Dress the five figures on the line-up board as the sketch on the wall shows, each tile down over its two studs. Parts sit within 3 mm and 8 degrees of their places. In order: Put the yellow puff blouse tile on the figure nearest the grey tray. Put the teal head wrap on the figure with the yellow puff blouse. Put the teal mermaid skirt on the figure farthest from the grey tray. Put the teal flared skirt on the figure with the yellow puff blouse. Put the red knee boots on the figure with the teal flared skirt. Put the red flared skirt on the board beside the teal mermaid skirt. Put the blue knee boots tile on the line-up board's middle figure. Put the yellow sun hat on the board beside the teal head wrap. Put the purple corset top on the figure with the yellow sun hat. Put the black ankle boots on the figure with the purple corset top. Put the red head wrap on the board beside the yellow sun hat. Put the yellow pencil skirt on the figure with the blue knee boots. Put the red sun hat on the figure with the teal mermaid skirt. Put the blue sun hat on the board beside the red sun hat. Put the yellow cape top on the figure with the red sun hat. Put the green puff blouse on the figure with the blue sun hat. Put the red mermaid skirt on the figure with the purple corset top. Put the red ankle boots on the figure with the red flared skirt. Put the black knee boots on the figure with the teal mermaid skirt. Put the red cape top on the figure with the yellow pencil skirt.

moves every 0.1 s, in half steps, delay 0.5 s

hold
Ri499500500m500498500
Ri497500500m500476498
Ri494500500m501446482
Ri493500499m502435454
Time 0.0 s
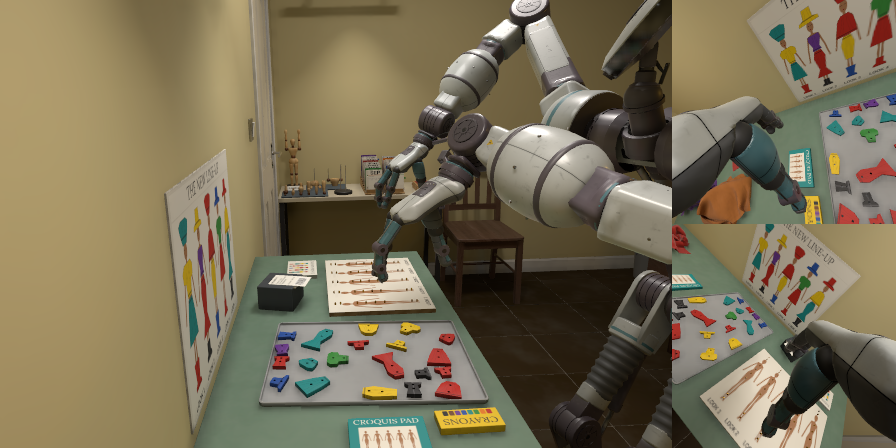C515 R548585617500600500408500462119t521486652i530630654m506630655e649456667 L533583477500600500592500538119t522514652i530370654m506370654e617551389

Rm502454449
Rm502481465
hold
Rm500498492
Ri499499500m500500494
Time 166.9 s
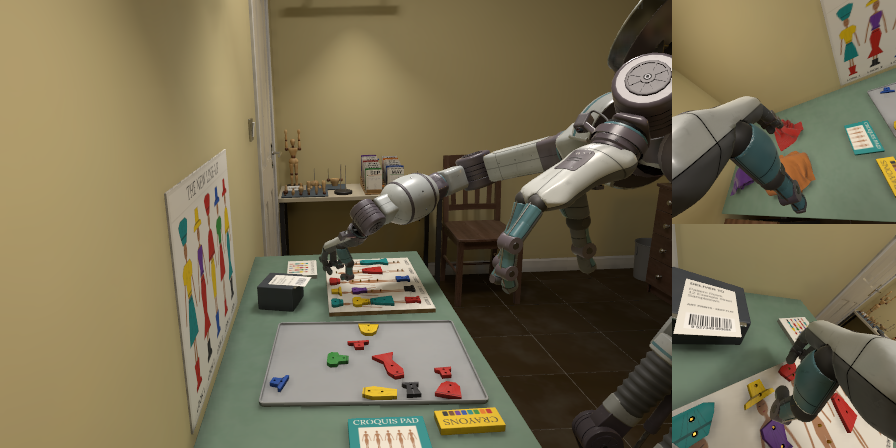C515 R497649628498600503432497573027t524525634i524591636m509554592e614572667 L568561411497600499593503536119t522514652i530370654m506370654e677532343

R516500379497444499500e483504487
R516502379497444499500e477504483
R516502379498444501500e471506478
R516500379496444501500e468504475
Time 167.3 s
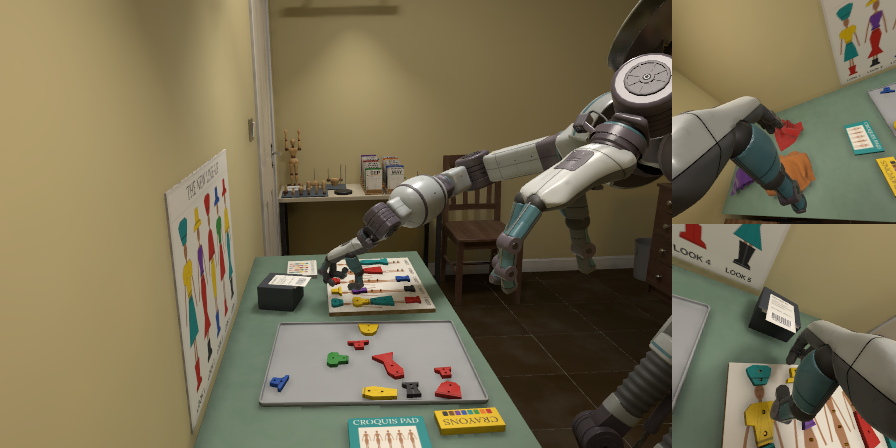C515 R501649601497600502407496538025t524526633i525590635m508554592e613573666 L568562411497600499593503536119t522514652i530370654m506370654e677533343

R518502379497444499500e464504470
R514500380497444499500e457502464
R514500378497444499500e452500460
R516502379497444499500e448498455
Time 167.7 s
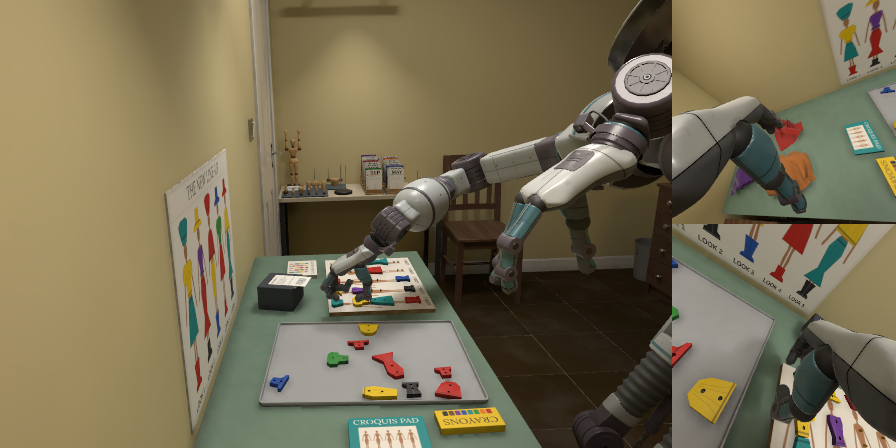C515 R504649577497600501400497500025t524527633i525590635m509554593e608574662 L568562411497600499593503536119t522514652i530370654m506370654e677532343

R514498378497444499500e444494450
R516498378497444499500e439492443
R514500378497444499500e437492436
R516502378497444499500e436492429
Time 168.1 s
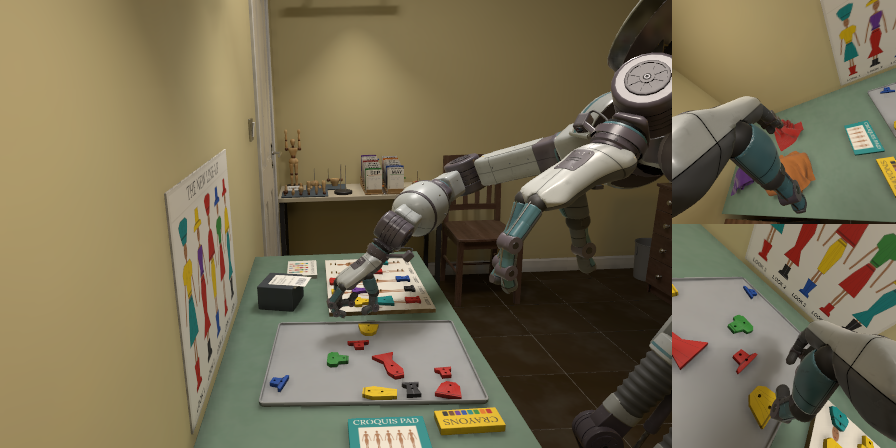C515 R508649553497600500407497462025t524527633i525590635m509554593e600574655 L568561411497600499593503536119t522514652i530370654m506370654e677532343

R514500380497444499500e436492421
R514500380497444499500e437496414
R514502380500446500500e441502406
R513508387500450500500e449512406
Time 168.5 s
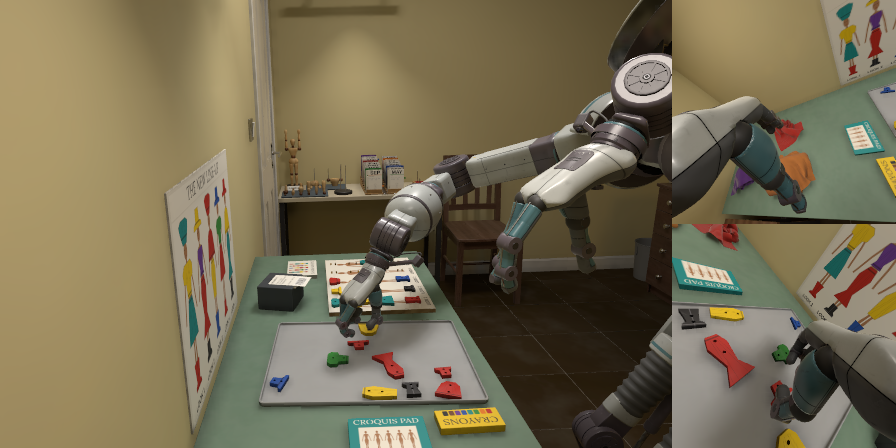C515 R511649532497600498425497434025t524527633i525590635m509554593e591573647 L568562411497600499593503536119t522514652i530370654m506370654e677532343

R514522404499456498500e462522412
R510530433497468499500e476524432
R504532464498482501500e492524458
R502530489
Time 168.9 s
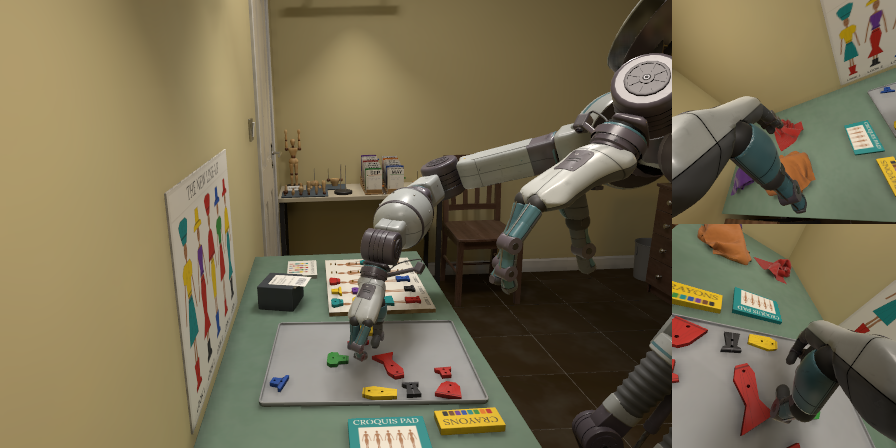C515 R514649508498600497456497410025t524527633i525590635m509554593e578572632 L568562411497600499593503536119t522514652i530370654m506370654e677533343

R501518497
R500508500500500500500
hold
hold
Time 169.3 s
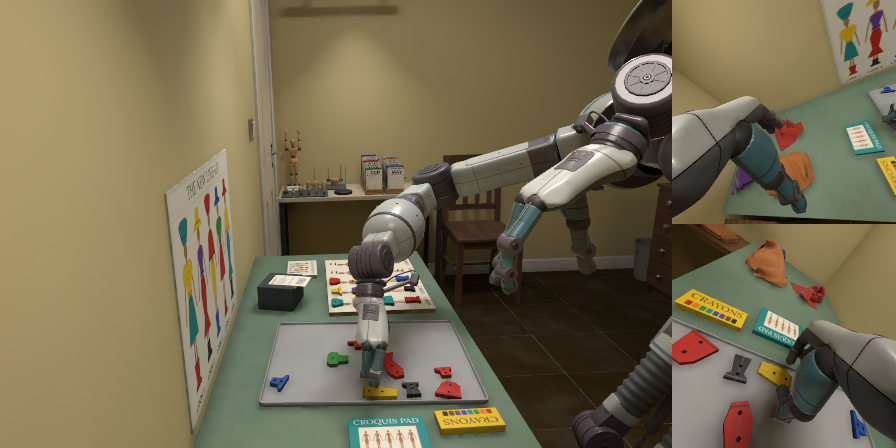C515 R517653488500600496485497401025t524527633i525590635m509554593e570575614 L567562410497600499593503536119t522514652i530370654m506370654e677532343

hold
hold
R501504502
R503510501500502500500
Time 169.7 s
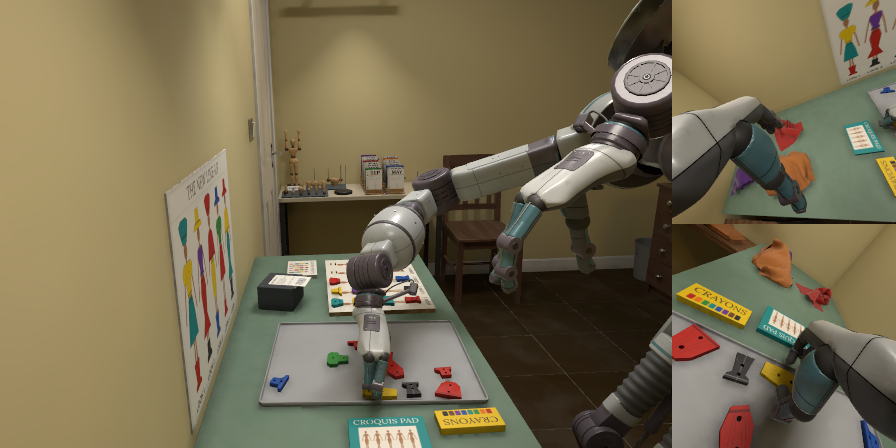C515 R517657487500600496488496401025t524527633i525590635m509554593e570578612 L568562411497600499593503536119t522514652i530370654m506370654e677532343

R503512501
R503510501
hold
R501504502t500502500i500499500
R500502506t500501500
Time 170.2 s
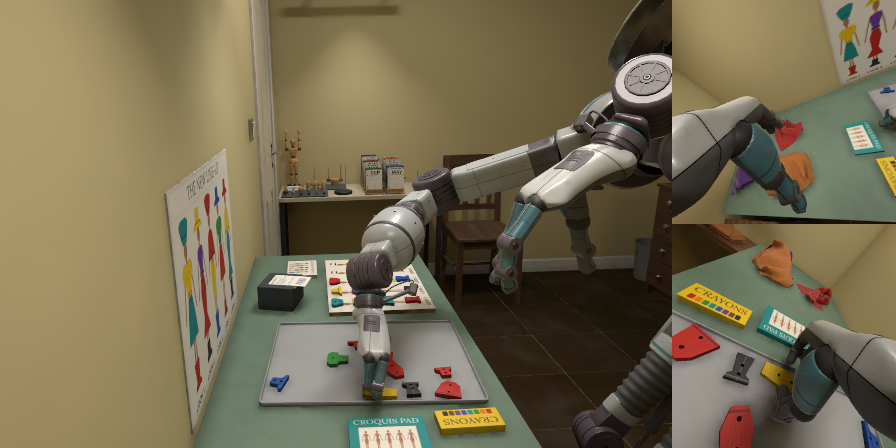C515 R517657487500600496488496401025t524527633i525590635m509554593e570578612 L568562411497600499593503536119t522514652i530370654m506370654e677532343

R502502512t500503500i500498500m500500499
R502500516t501504499i501496499m500499496
R502500516t501506499i501494499
R502500516i501495499m500500496
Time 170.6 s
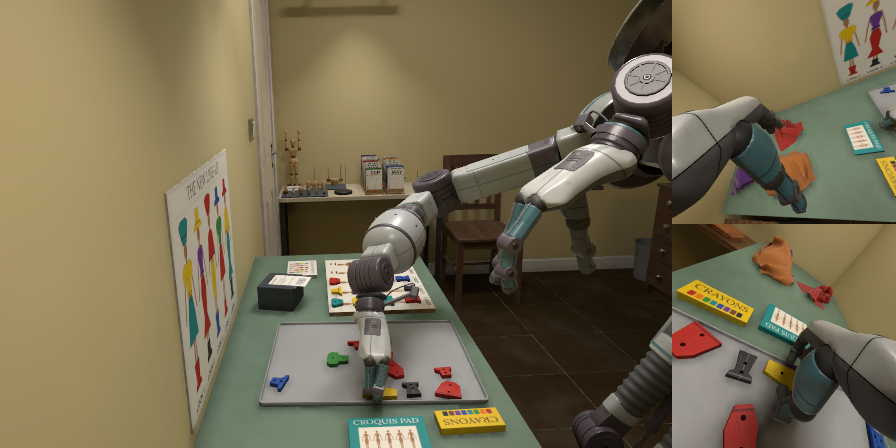C515 R518659487500600496487496401025t524527633i525590635m509554593e570579612 L568562411497600499593503536119t522514652i530370654m506370654e677532343

R503500514t500504499m500500497
R501498510t500501500i500499500m500500499
Rt499497500i499502500m500500503
R500494500t499494501i499505501m500501506
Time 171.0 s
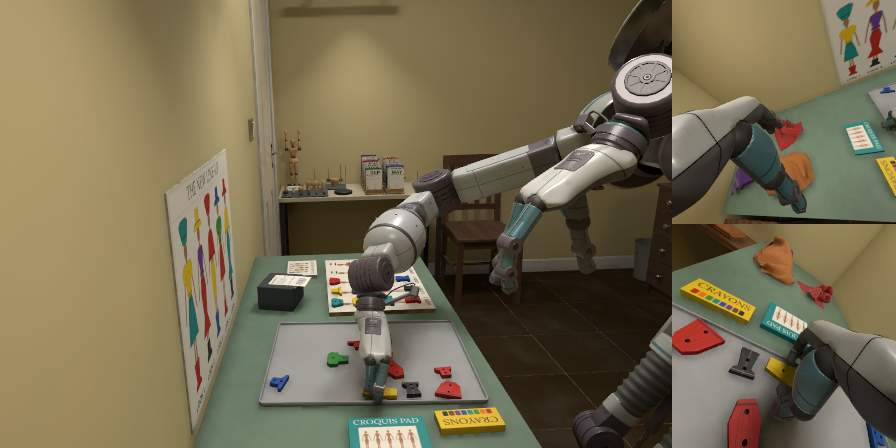C515 R518659489500600496487496401020t524530633i525587634m509554591e571579614 L568562411497600499593503536119t522514652i530370654m506370654e677532343

R500492500
R500488500
R500490500t500499500
hold
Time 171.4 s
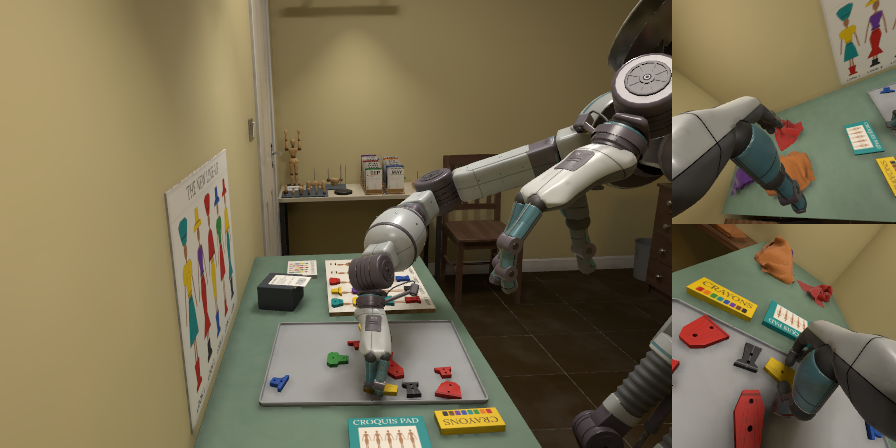C515 R519659492499600496487496401016t525533633i526584634m509554587e572579616 L568562411497600499593503536119t522514652i530370654m506370654e677532343

hold
hold
R500502500500514500500e498490507
R500504500500528500500
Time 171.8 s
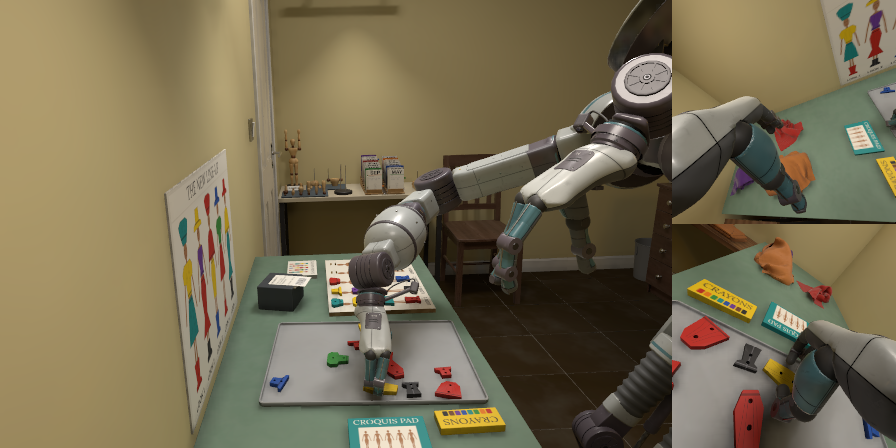C515 R519658492499600496487496401024t524527634i525589635m509555593e572578617 L568562411497600499593503536119t522514652i530370654m506370654e677532343

R500506500500524500500
R502508499
R500512500
R500516500
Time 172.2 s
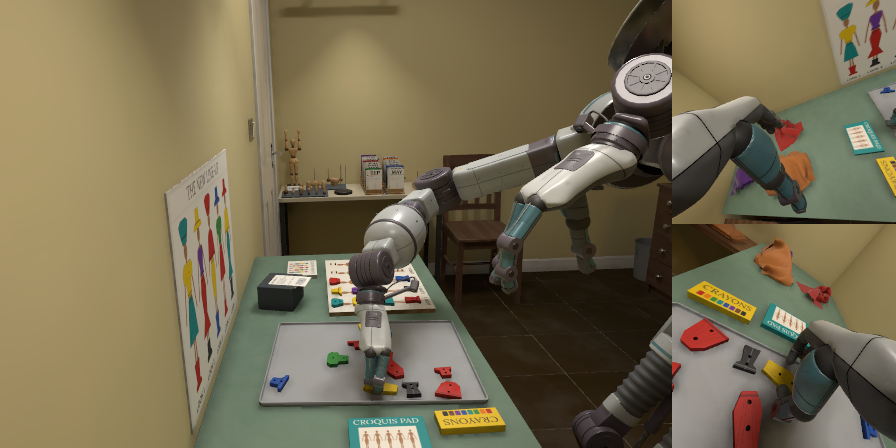C515 R519657492500600496487496401024t524527633i525589635m509555593e572578617 L568562411497600499593503536119t522514652i530370654m506370654e677532343

R500514500
R500512500t500502500i500498500
R500510500t500501500i500499500
R500510500t501504499i501497499m500499498
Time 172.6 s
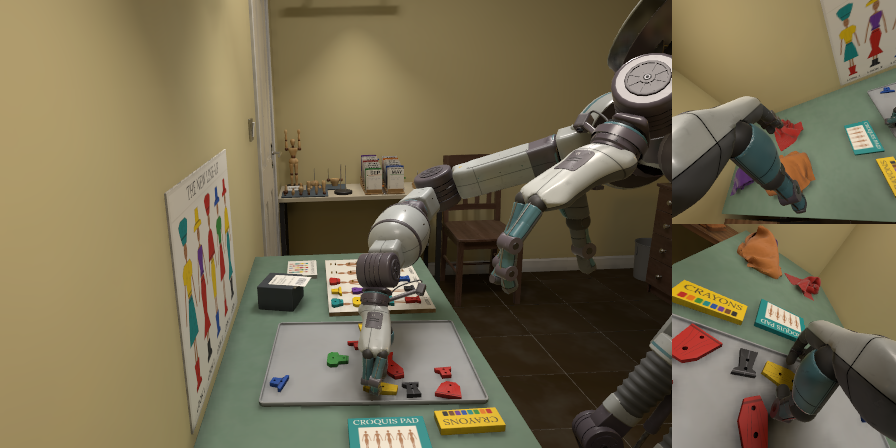C515 R519658492499600496474496404024t524527633i525589635m509555593e572577618 L568561411497600499593503536119t522514652i530370654m506370654e677532343

Rt501506498i501495498m500499496
Ri501494499
Rt500504499m500500496
Rt500503500i500496500m500500496
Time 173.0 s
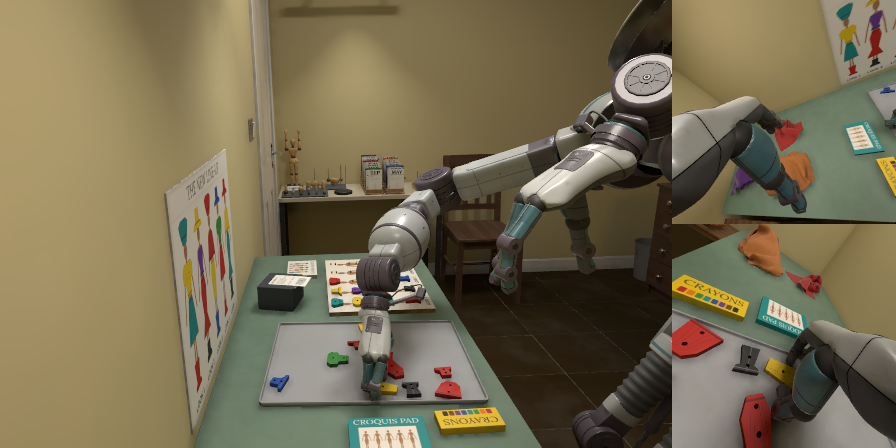C515 R518661492499600496474496403023t524528633i525588635m509555593e573579617 L568562411497600499593503536119t522514652i530370654m506370654e677532343

Rt500504500m500500496
Ri501495499m500500496
Rt500504499m500500496
Ri501494499m500500496
